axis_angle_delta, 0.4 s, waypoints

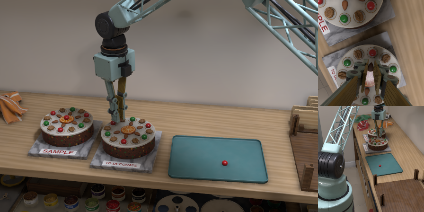R 504 829 125, 1 0 -100, 86 -51 1, 14. Camera -780 504 883, 87 12 -48, 13 -99 0

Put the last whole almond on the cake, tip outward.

position: 0.0 0.0 -2.6; gripper: 2.9
